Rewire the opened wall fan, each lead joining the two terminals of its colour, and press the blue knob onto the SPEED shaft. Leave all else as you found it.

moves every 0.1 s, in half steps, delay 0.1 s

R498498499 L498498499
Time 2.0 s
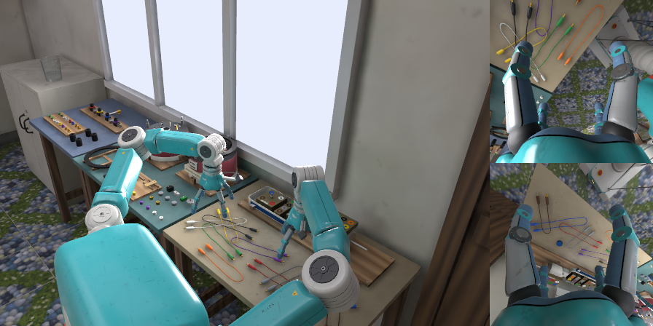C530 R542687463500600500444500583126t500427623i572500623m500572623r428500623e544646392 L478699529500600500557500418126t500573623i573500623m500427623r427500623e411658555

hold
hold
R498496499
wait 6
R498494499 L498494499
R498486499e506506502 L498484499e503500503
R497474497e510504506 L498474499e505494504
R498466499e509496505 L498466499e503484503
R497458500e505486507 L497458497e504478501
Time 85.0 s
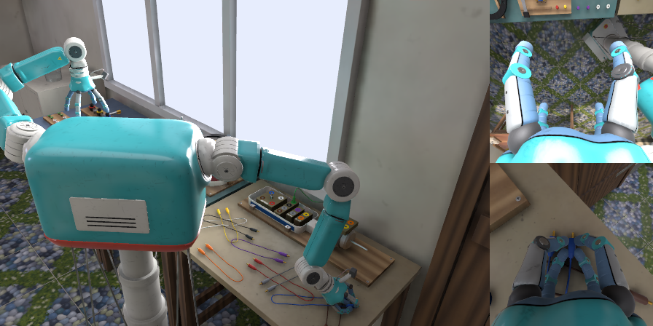C530 R589755472571570506456550425012t500488623i513500623m500514622r486500622e568649486 L361642592501600500600499495126t500573623i573500623m500427623r427500623e302614559

Rt500505500i495500500m500502501
Rt500505500i495500500
Ri495500500
Rt500505500i495500500
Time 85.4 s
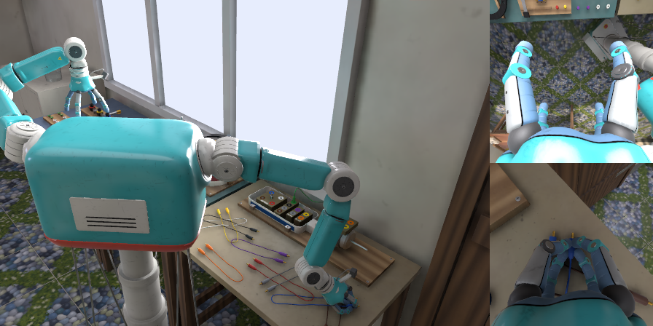C530 R589755472571570506456550425008t500493623i509500624m500514622r485500622e568649486 L361642592501600500600499495126t500573623i573500623m500427623r427500623e302614559

Rt500505500i494500500
Rt500506499i492500501
Rt500508495i486500494m500493497r507500497
Rt500522484i469500474m500474483r526500484
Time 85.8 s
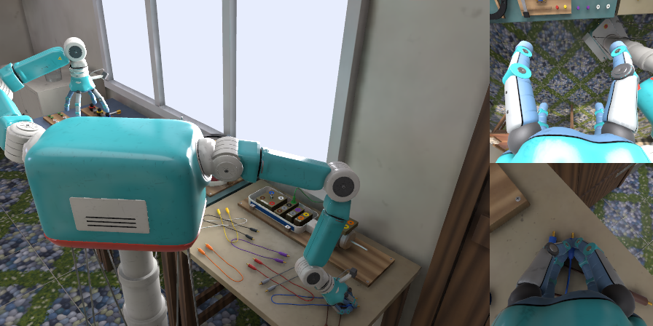C530 R589755472571570506456550425006t500494625i507500627m500514622r485500622e568649486 L361642592501600500600499495126t500573623i573500623m500427623r427500623e302614559

R502510501t500527478i463500463m500467475r532500476
Rt500525481i464500466m500469477r531500478
Ri464500466r530500477
Rt500524481i463500465m500468475r531500476
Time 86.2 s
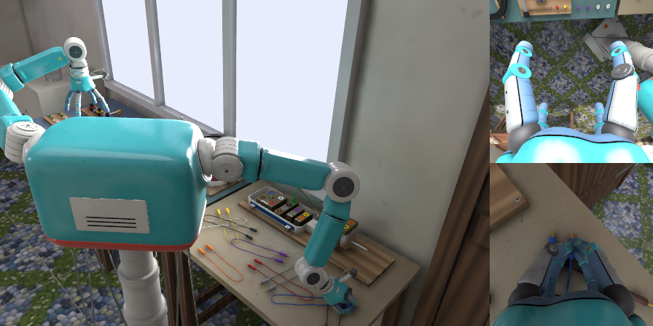C530 R589755472571570506457550425001t500498622i506500625m500513622r487500621e568649486 L361642592501600500600499495126t500573623i573500623m500427623r427500623e302614559

Rt500524480i463500464m500467474r532500475
Rt500525479i462500462m500466473r533500474
R499506502i461500461m500466472r533500473 L503492500
R499494502t500526478i461500460m500465471r534500472e499488489 L503482500e502492504
R500476503t500526477i460500458m500464469r535500470e499470480 L504466498e502480504
R501456498t500526477i460500457m500463467r535500469e500452476 L500452497e503470505
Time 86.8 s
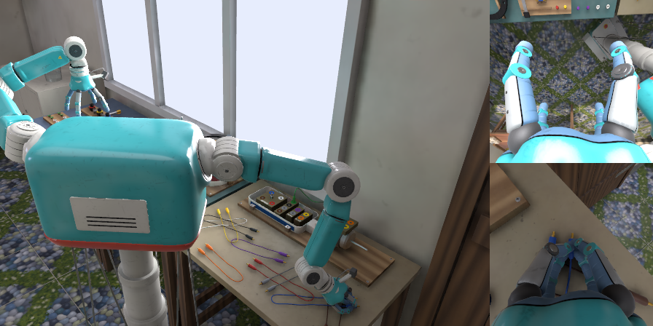C530 R589754472571571506456550425000t500500621i506500624m500513622r488500621e568646484 L361640592500600500600500495126t500573623i573500623m500427623r427500623e302612559

R498444499t500523481i462500462m500465471r533500473e501442477 L497446497e505464504
R498448499t500521483i464500466m500468475r530500476e500448484 L498450499e505464504
R500458500e499458489 L501456498e503466503
R502462501e498462490 L502460501e502468501
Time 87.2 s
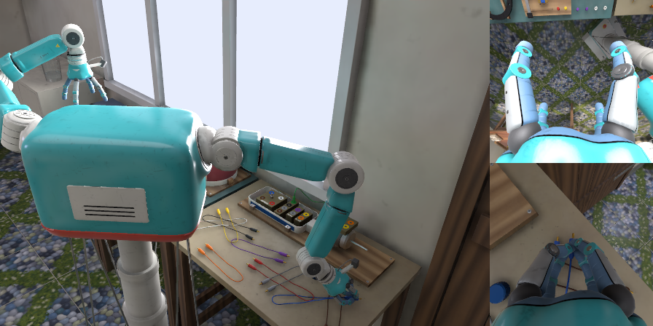C530 R589743472571571506456550425000t500500621i506500625m500513622r488500622e568635480 L361629592500600500600500495126t500573623i573500623m500427623r427500623e303604560

R501460498e499460489 L500460500e502466501
R501460498e498462490 L498462499e500468500
R498460499e498460487 L500460497e500468503
R498464499e496464486 L500464500e499468502
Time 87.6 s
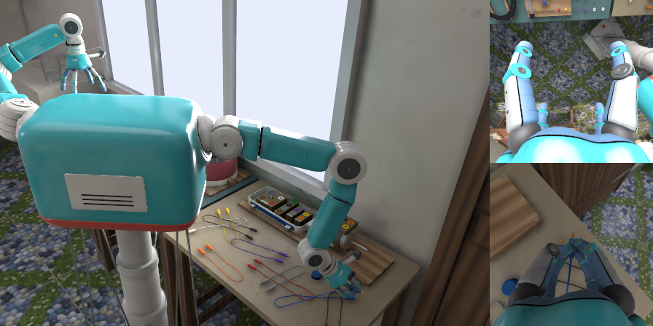C530 R589735473571571506456550425000t500500621i506500625m500513622r488500622e568626478 L361621592501600500600499495126t500573623i573500623m500427623r427500623e303597560

R501474498e495476485 L500476500e499476502
Re498490487 Le499494502
hold
hold
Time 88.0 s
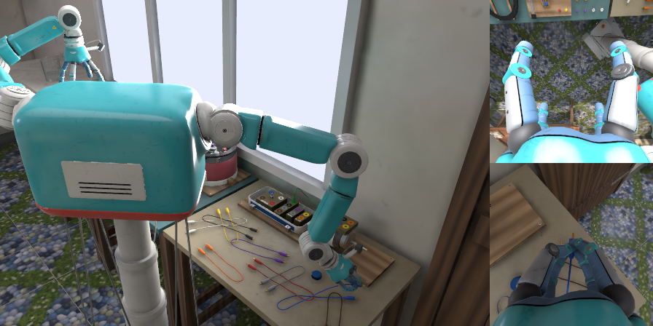C530 R589731472571571506456550425000t500500621i506500625m500513622r488500622e567623475 L361618592500600500600500495126t500573623i573500623m500427623r427500623e303595561

R500496500
R498498499
hold
hold
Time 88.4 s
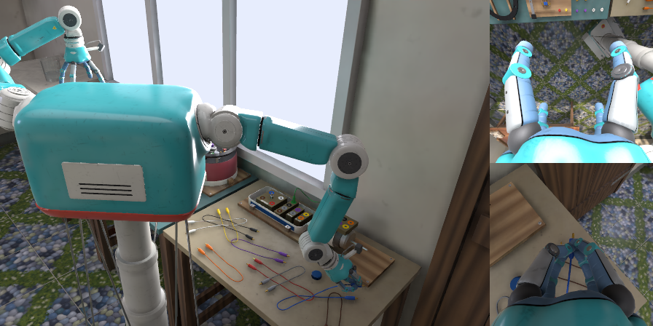C530 R589731472571571506456550425000t500500621i506500625m500513622r488500622e567623475 L361617592500600500600500495126t500573623i573500623m500427623r427500623e303595561

hold
hold
hold
R494480495
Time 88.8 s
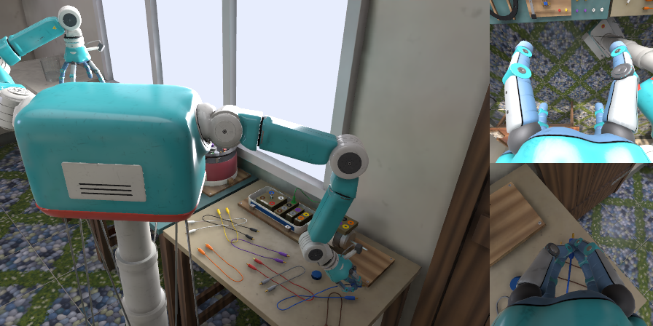C530 R589731472571571506456550425000t500500621i506500625m500513622r488500622e567623475 L361617592500600500600500495126t500573623i573500623m500427623r427500623e303595561

R487458491500502500500
R478426483500510500500
R470400479500522500500
R469384481500536500500
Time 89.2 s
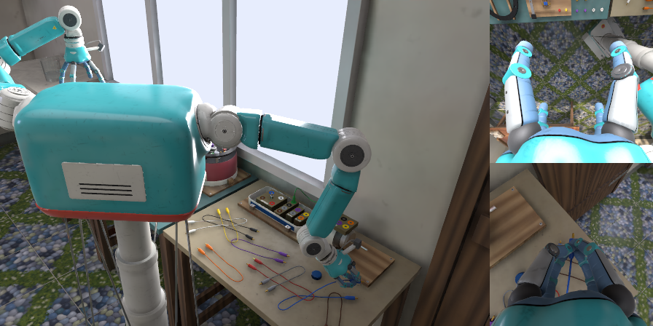C530 R586720470571571502452550428000t500500621i506500625m500513622r488500622e569611476 L361617592500600500600500495126t500573623i573500623m500427623r427500623e303595561

R469380481500550500500t500523480i461500461m500464470r534500472
R472378481500560500500t500526476i459500454m500462464r536500466
R477380480500564500500t500528472i457500448m500459459r539500461
R483386483499566502500t500528473
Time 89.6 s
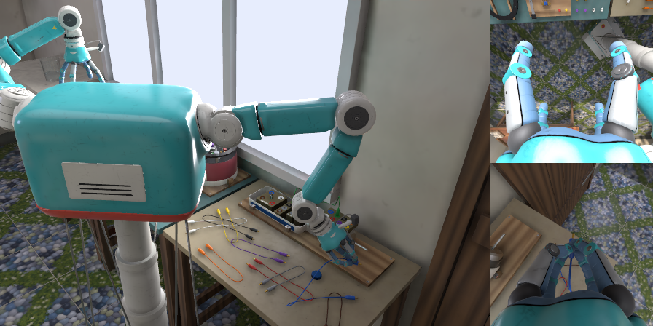C530 R579695465566571476429550451000t500500621i506500624m500513622r488500622e566585483 L361617592500600500600500495126t500573623i573500623m500427623r427500623e303595561

R487392484499568502500
R485394490498568499500m500459459r538500461
R479396497498568499500
R469404508500566500500e426410500
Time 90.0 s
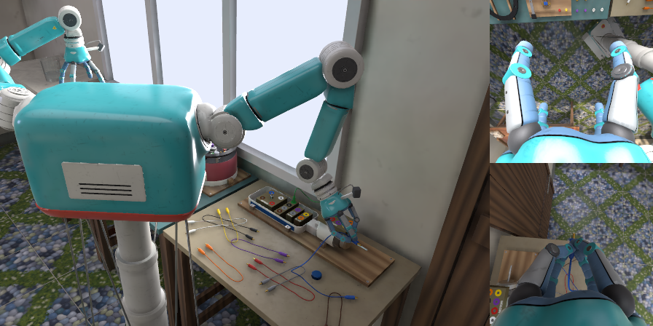C530 R575672462547570447414550490000t500500621i506500624m500514622r488500622e552559489 L361617592500600500600500495126t500573623i573500623m500427623r427500623e303595561

R463410515500564500500e430428479
R463434515499548502500e452454479
R471460512500530503500e473476485
R479472509500522500500e487490473 L501496498
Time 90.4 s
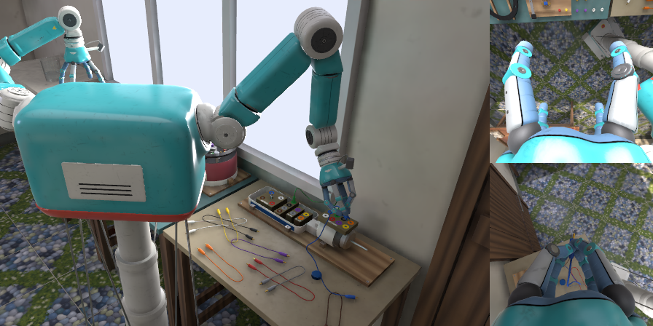C530 R567656465524571433417550524000t500500621i506500624m500514622r488500622e541548486 L361617592500600500600500495126t500573623i573500623m500427623r427500623e303594561

R481476510500520500500e495500451
R481476510500518500500t500526475i458500451m500460461r537500463e501510432
R479474509500516500500t500522481i462500462m500465471r532500473e504520422
R479474509500516500500t500520483i464500466m500467474r530500476e507536413
